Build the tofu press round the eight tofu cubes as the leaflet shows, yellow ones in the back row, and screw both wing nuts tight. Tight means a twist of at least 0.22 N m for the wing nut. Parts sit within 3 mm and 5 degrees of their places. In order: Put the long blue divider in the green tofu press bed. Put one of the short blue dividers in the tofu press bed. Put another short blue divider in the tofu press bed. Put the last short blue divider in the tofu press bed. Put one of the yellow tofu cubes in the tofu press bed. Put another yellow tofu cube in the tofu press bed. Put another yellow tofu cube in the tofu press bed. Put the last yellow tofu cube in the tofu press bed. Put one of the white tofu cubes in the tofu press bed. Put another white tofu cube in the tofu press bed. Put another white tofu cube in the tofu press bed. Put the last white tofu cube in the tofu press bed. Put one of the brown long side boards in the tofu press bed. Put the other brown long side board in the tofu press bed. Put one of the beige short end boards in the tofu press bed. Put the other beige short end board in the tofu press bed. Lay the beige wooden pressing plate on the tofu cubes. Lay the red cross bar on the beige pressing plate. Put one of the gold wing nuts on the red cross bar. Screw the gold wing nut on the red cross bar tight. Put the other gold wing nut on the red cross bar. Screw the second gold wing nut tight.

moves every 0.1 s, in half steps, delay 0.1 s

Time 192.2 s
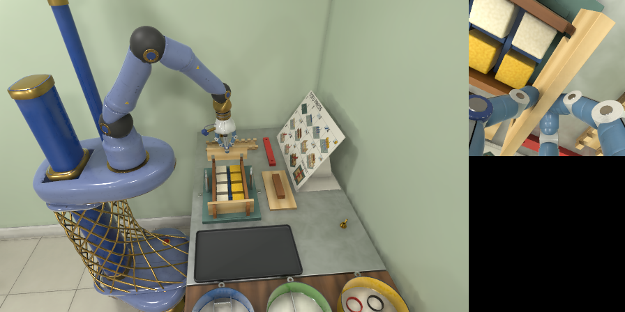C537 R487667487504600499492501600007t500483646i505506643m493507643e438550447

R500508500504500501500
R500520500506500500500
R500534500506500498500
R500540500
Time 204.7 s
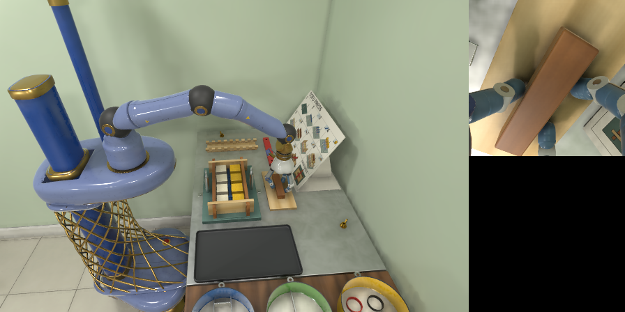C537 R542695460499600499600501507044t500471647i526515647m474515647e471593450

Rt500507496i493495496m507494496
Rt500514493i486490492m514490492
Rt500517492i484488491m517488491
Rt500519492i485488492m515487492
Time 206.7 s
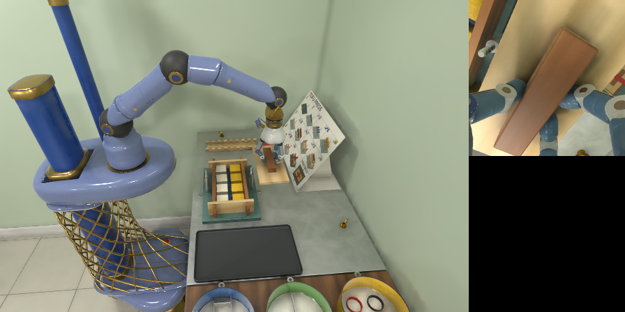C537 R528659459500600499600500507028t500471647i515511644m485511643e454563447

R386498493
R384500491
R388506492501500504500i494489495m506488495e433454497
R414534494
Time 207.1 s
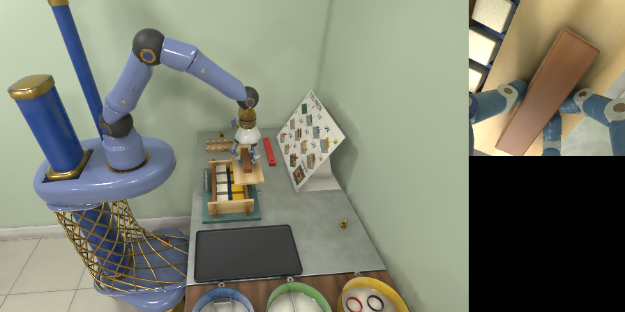C537 R505659457500600499600500507025t500472647i511512642m489513642e438550447

R443564494
R472570497i495488495m505487495
R490554501
R496528501
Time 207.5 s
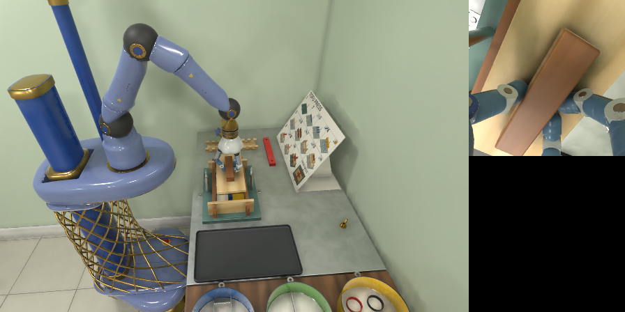C537 R492669456499600500600501507024t500472647i511512642m489512642e436548445

R500508500i493490495m507490495
hold
R500498500
R500500500
R500506500500500506500
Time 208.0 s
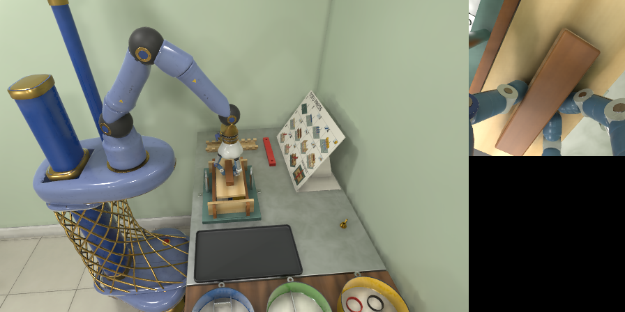C537 R491673456499600500600501507024t500472647i510513642m489513642e438550445

R500514500499500511500
R500522500
R500526500
R498522499
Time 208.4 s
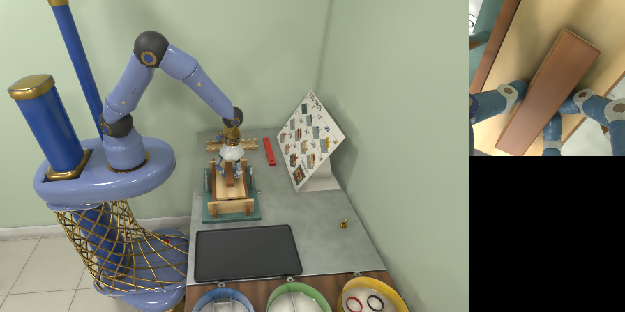C537 R491676456494600499600506507024t500472647i510513642m490513642e442552445

R498516501
R500508500
hold
hold
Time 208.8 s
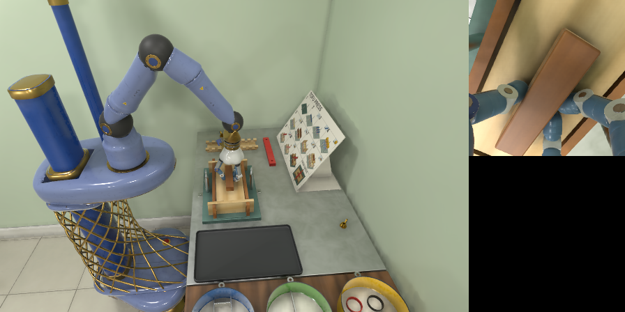C537 R491680456494600499600506507024t500472647i510513642m490513642e444554445

R500500500t500517493i495493496m506493496
Rt500508497i504499501m497498501
Rt500497499i514505504m486505504
R500500500t500493500i518507505m482507505
Rt500493500i519506504m480507504
Ri512502502m488502502
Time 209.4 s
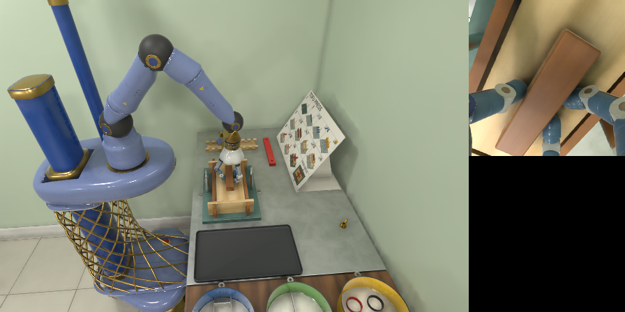C537 R491680456494600499600506507038t500470646i520516645m480516645e444554445

Rt500498500
Ri504498500m496498500
Rt500501500
hold
Rm498499500
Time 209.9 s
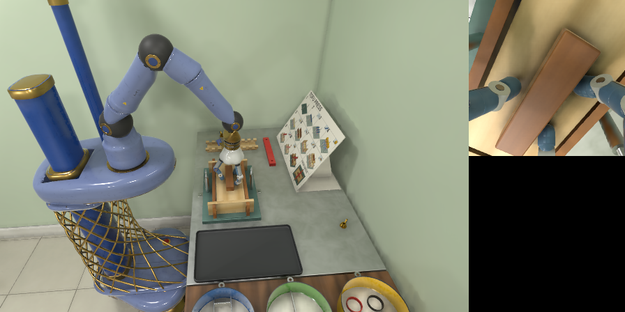C537 R491680456494600499600506507055t500466646i531517646m469517646e444554445

hold
Ri500500501m499500500
R500488500
R500466500m501500500
R507454519i499500500
R519458555i498500499m502500500
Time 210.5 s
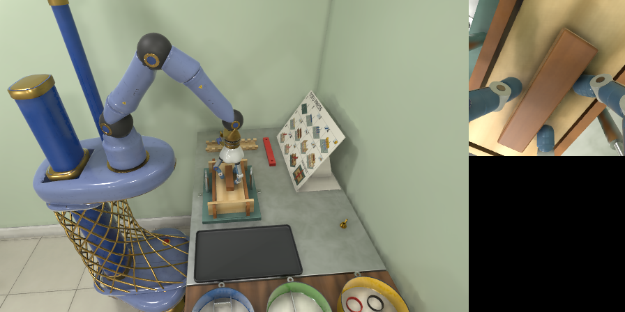C537 R491677456494600499600506507055t500466646i532517647m468517646e442553445

R530474589500500500500
R537490608499500498500
R543498615
R549500615501500498500e541532545
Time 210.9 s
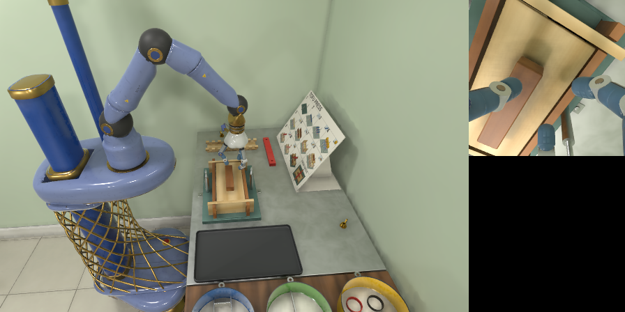C537 R496671472495600499600505507053t500466646i530517646m470517646e444552453

R558500611
R567500604501500496500
R576500598501502496500
R582500592
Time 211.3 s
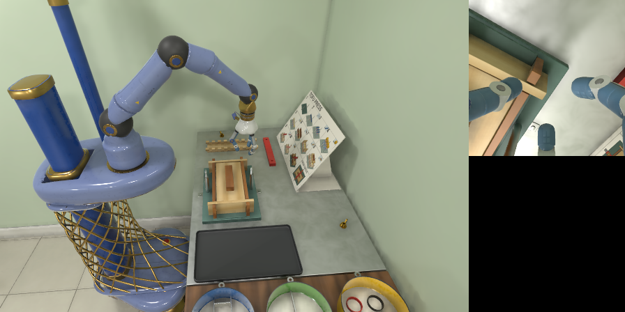C537 R508671495496600498600504507053t500466646i530517646m470517646e453561463

R588500589
R590500588501500496500
R587510585
R581528578501500496500
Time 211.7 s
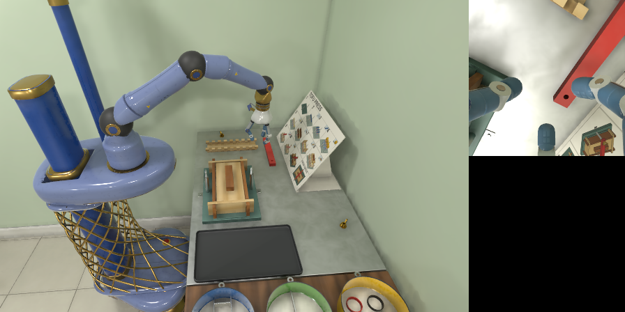C537 R524671512496600499600504506053t500466646i530517646m470517646e464576476

R563554558501500496500
R535582532
R513586509
R506572498
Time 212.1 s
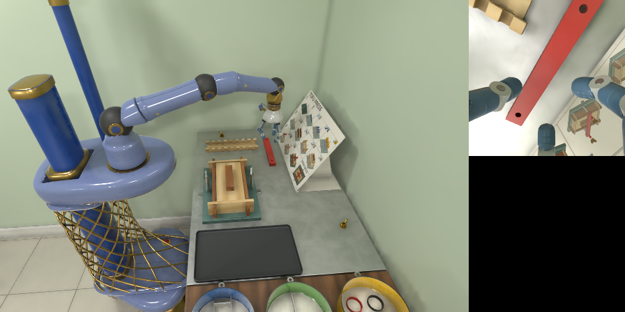C537 R538681527498600499600502506053t500466646i530517646m470517646e470601489

R503544497
R502520499
R500504500
hold
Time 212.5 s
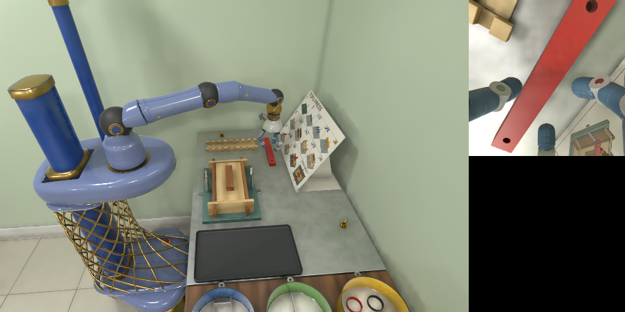C537 R539691527499600499600501506053t500466646i530517646m470517646e471607490

hold
R501514498
R501528496501500498500
R499534496
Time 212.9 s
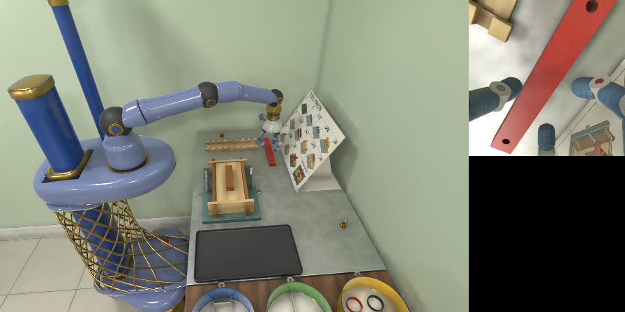C537 R539692527499600499600501506053t500466646i530517646m470517646e471607490

R499528498
R500518500
hold
hold
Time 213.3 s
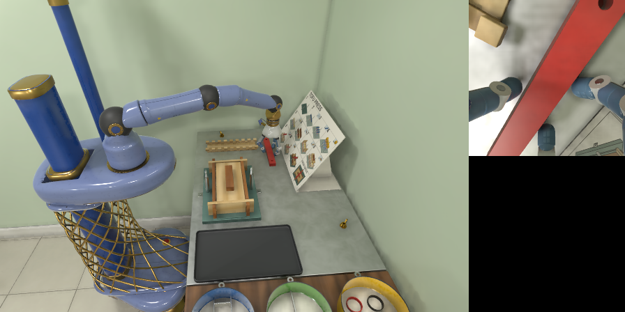C537 R539698526500600499600500507053t500466646i530517646m470517646e471610490

Rt500503500i498499500m502499500
Rt500505500i496498500m504498500
Rm504498500
Rt500505500i496498500m504498500
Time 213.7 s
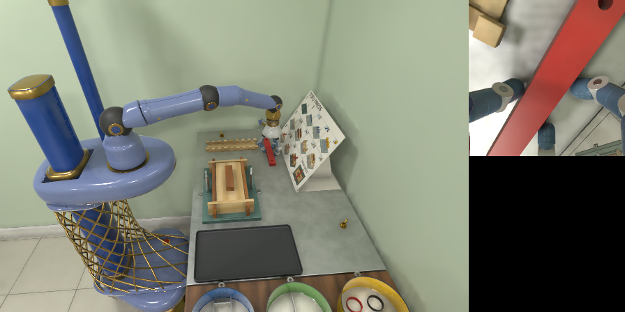C537 R539699526500600499600500507047t500469647i527516646m472516646e471610490

Rt500505500i496498500m504498500
Rt500500499i496498500m504498500
Rt500499500i501500500m504497500
Rm504497500
Rm504497500
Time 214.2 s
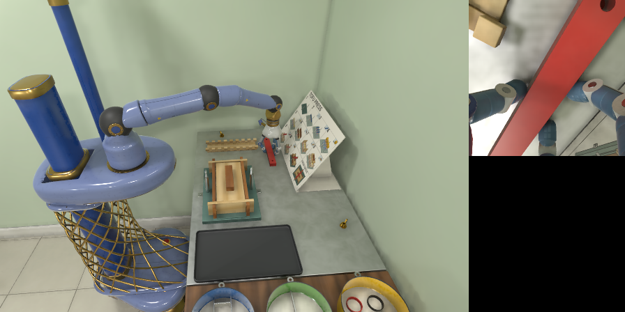C537 R539699526500600499600500507041t500470647i524515647m476514647e471610490

Rm505497500
Rt500503499i497498499m503498499
Rt500507498i492495498m506496497
Rt500511496i488493496m509493495
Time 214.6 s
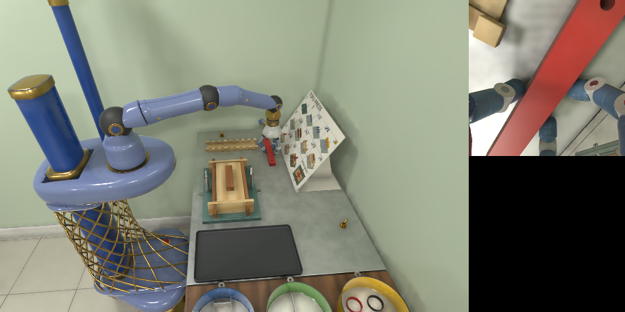C537 R539698526500600499600500507039t500470647i525514646m480513647e471610490

hold
Rt500511496i494494497m507492496
Rt500511497i498494499m504492498
Rt500510497i500494499m502492498
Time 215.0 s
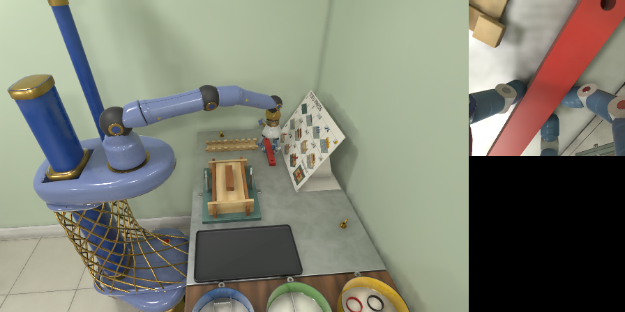C537 R539699526500600499600500507030t500471646i517513644m485512645e471610490

Rm501491498
hold
R500496500
R500478500i501493499m501491498
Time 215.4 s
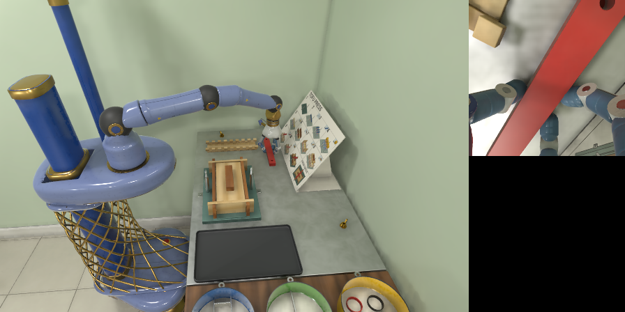C537 R539699526500600499600500507031t500471647i517512644m485512645e471610490

R499452498
R494426491500504500500
R487414481501510502500i501494499m500491498
R470424456501526502500i495496498m506495497e487402452
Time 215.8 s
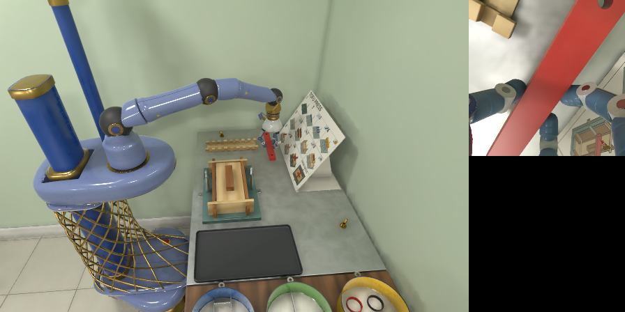C537 R538688525500600499600500505031t500470647i518511644m485511645e471602488

R453446432501542502500
R443462416501552502500
R440468413501554504500m504493497
R440470414501554504500
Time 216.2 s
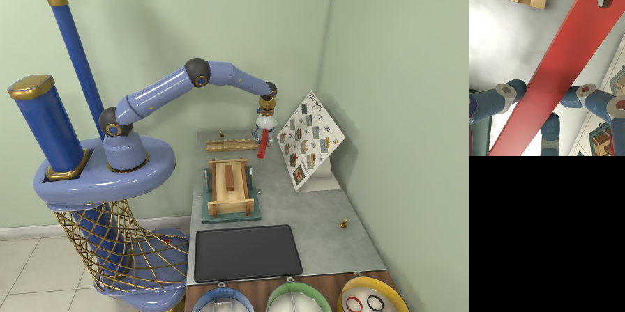C537 R529677511500600500597500475029t500471647i516512644m486512645e466581477

R440472413501554504500
R440472413499554504500
R440470413499554504500i498495498
R440470414499554502500
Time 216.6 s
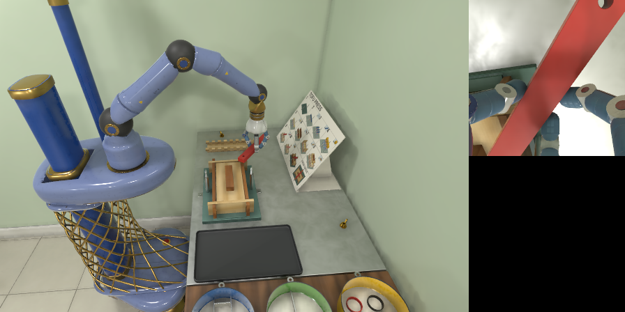C537 R518672495500600501583501444029t500471647i516512644m486512645e456564468

R440472413501554502500
R442472412501552502500i498494498m502492497
R442470412501552504500
R440470414499554504500
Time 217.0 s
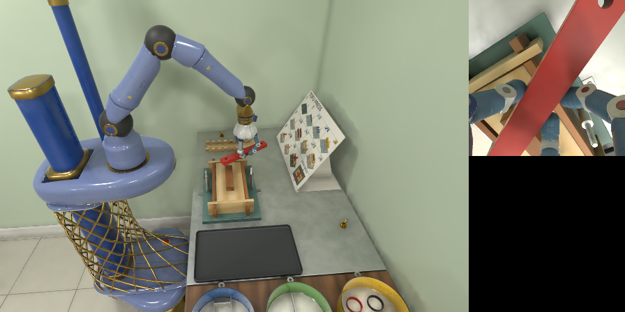C537 R504665475500600502552502415029t500471647i516512644m486512644e444552462

R442472414499554504500
R444476415499552502500
R448482423501546502500
R466504451501530502500
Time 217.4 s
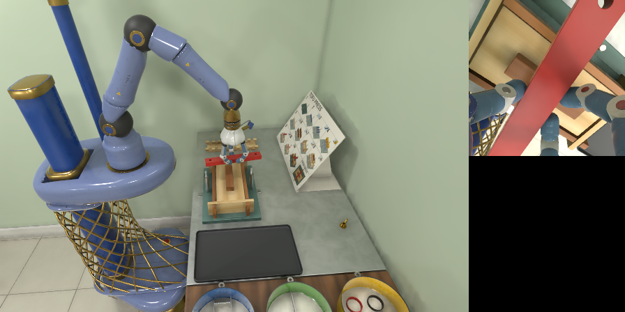C537 R492660458499600502516502401029t500471647i516512644m486512644e432544458

R486526479
R497526497499502502500
R500510500
Ri499494498m501492498
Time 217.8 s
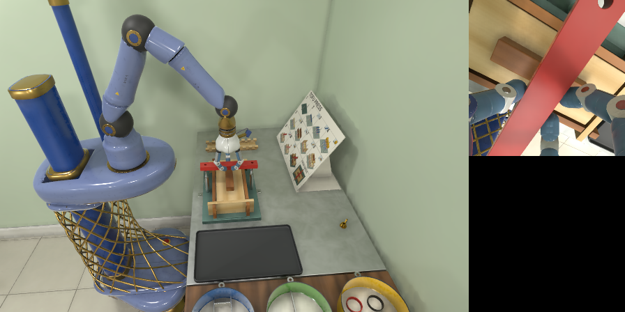C537 R489663453498600502507502400029t500471647i516512644m486512644e431544456

hold
R500500500
R500504500501500498500i497496499m504494498
R500508500503502497500
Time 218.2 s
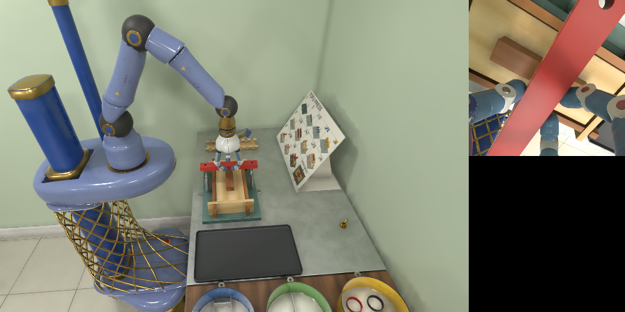C537 R489664453498600502507502400029t500470647i516512644m486511644e432544456

R500510500503502497500
R500512500
R500510500e505504488
R500498500e500500500
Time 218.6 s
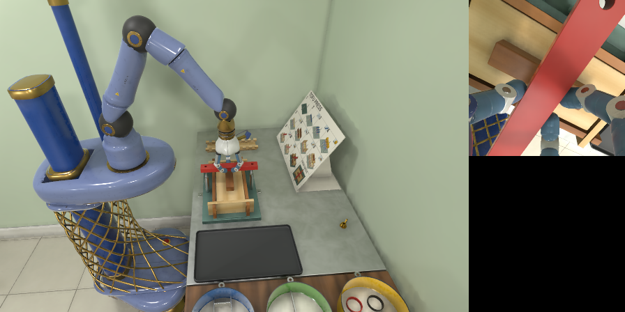C537 R489666454500600504507504400029t500471647i515512644m486512644e432545455

hold
hold
hold
hold
hold
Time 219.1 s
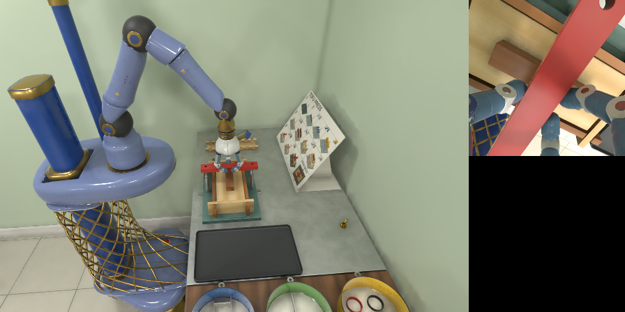C537 R489665454500600504506504400029t500471647i515512644m487512644e432544455

hold
R498496499
R498496499502498499500
R498496501504498501500
R500498500
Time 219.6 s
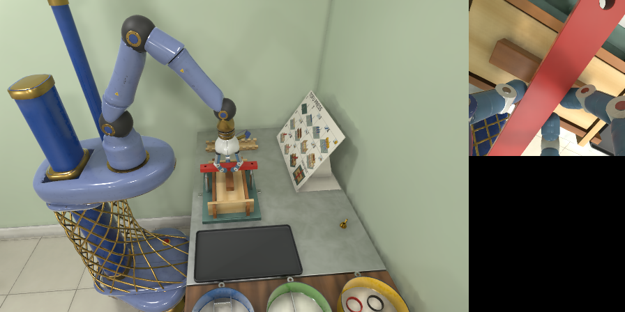C537 R489665453500600505507505400029t500471647i515512644m487512644e432544455

hold
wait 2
R500500500
R500502500498500499500
R500506500
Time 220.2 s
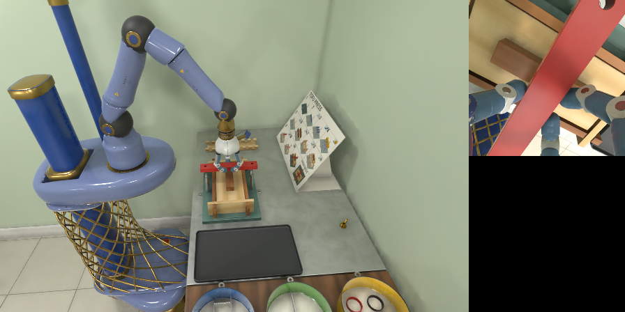C537 R489665453500600506507506400029t500471647i515512644m487512644e432544454

R501508502
R500510500
R500510500
R500510500
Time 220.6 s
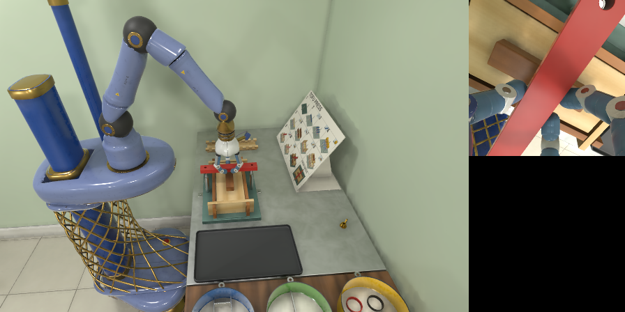C537 R489667454500600505507505400029t500471647i515512644m487512644e433545455

R500510500
R500510500
R500510500
R500510500
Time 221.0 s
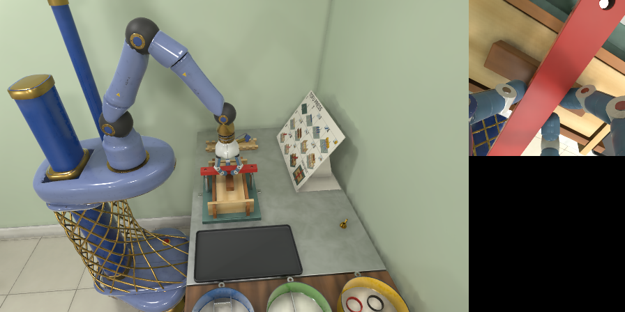C537 R489669454500600505507505400029t500471647i515512644m487512644e434546455

R500510500
R500508500
R500510500
R500510500
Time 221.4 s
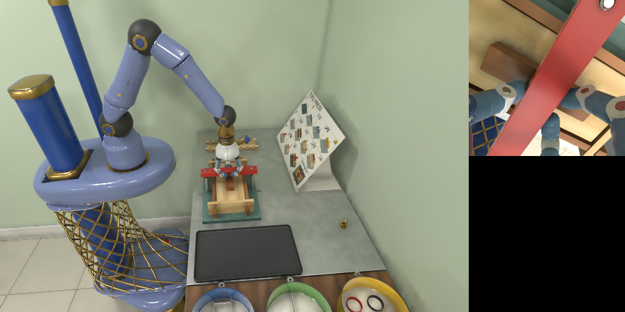C537 R489671454500600505507505400029t500471647i515512644m487512644e436547454

R500510500
R500510500
R500510500
hold
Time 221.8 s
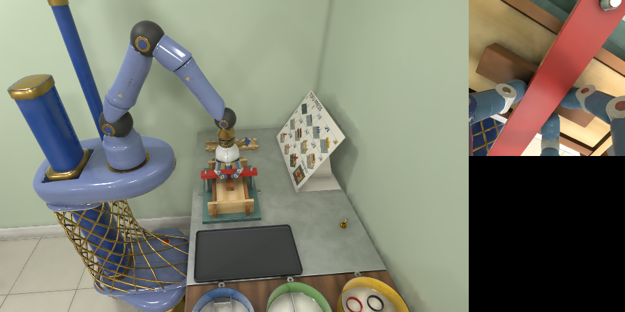C537 R489674454500600505507505400029t500471647i515512644m487512644e437548454

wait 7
Rt500506498i499497499m502496498
Rt500501500i500499500m500499500
Rt500499500i501500500m499500500
Rt500499500i502501500m498501500
Rt500498500i502501500m498501500
Rt500498500i503501500m497501500
Rt500493499i510504501m488505501
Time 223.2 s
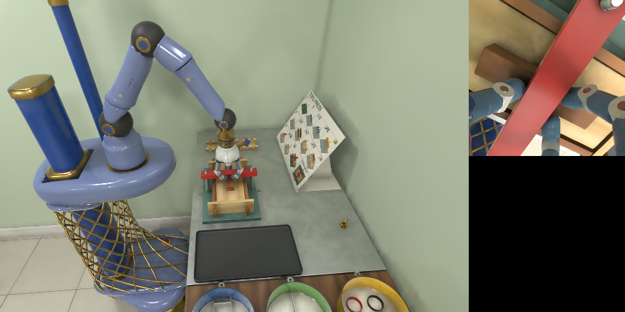C537 R489674454500600505507505400033t500468647i517514644m485514644e438548454

Rt500495500i511504502m487504502
Rt500498500i510503502
Rt500502500m494501501
Ri503500501m497500501
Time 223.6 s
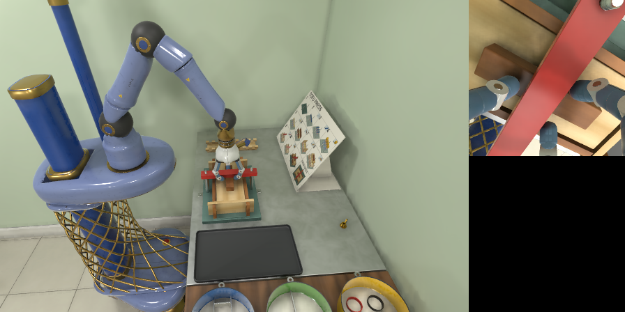C537 R489674454500600505507505400051t500464647i527517646m473517646e438548454

hold
hold
R499476498i501500500m499500500
R500454506500496500500t500503500i498498500m503498500
R497456542500478500500t500508500i493495500m508495500
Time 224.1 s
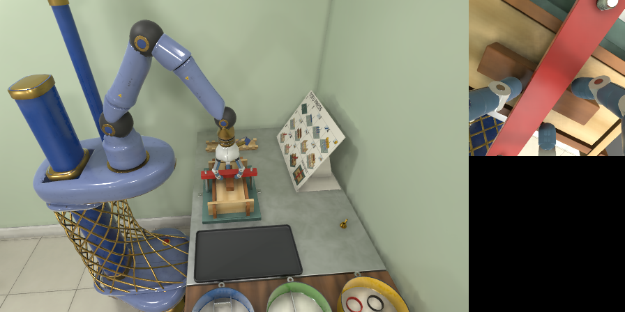C537 R489671454500600505508505400052t500465646i529517647m471517647e437547454

R493474585498458499500t500512500i489494500m511494500
R490490612498444499500t500501500i498499499m502498499
R487498623498438499500t500505498i493496497m507496497
R486502626498436499500t500503500i497498500m503498500
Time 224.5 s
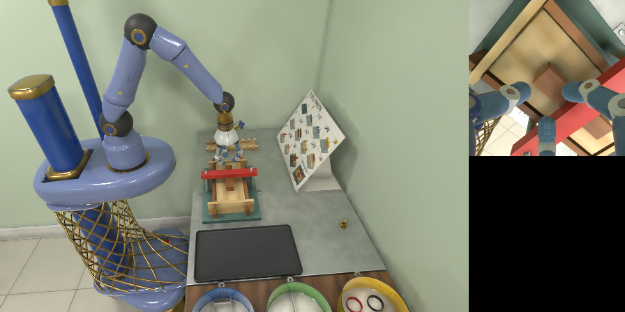C537 R487666471500600503538503408036t500473647i522513646m478513646e432544460

R486502628498436499500t500504499i496498499m504498499
R486502628499436498500t500504499i495497498m505497498
R488500627499436498500t500502501i499500501m500500501
R488500625499436498500t500501500i499499500m502499500
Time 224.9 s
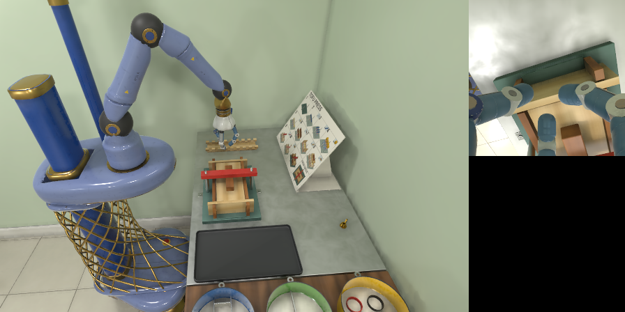C537 R485667497500600501576500434025t500478645i517510645m483510645e434545469

R488500625498436499500t500499501i502501502m498501502e525522541
R488502625498438499500t500501500i499499500m501499500
R490502625500438500500t500500501i501501501m498501501
R488500625500436500500
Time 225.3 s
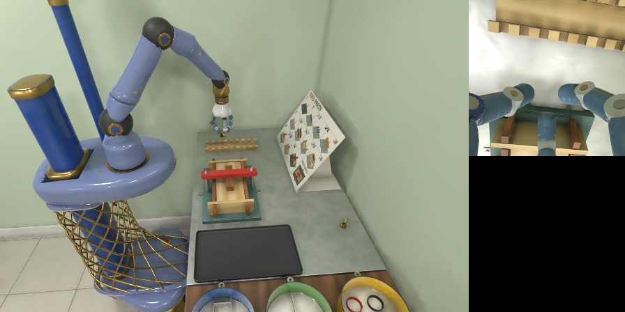C537 R482667524501600499597499475025t500479646i518510646m483510646e438550478

R488500625499436498500
R488502625499436498500
R487506623500438500500
R489530608500444500500
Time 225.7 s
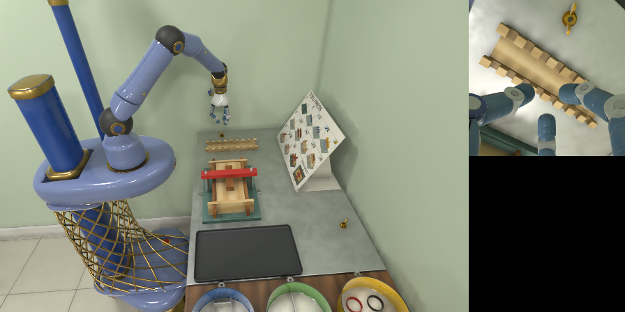C537 R480667550501600498598499521027t500478647i518511647m481511647e444558491

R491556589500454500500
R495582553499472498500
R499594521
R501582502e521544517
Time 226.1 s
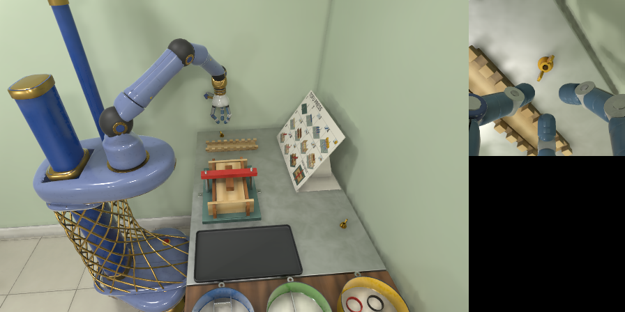C537 R478680566501600497588501548027t500478647i518511647m481511647e449572504

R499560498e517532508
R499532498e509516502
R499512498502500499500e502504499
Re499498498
